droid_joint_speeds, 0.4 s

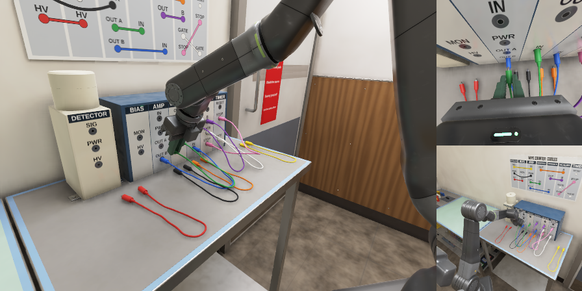R joints 43 36 81 -8 34 14, 461 -487 94, 31 -39 -87, -79 -62 0, 13. Torso joints 394. Base. Camera 450 134 345, -18 -92 -36, -98 18 3

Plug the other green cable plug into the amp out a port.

[0.01, 0.10, -0.14, -0.01, -0.04, 0.00, 1.00, 0.000, 0.000, 0.000, 0.000]
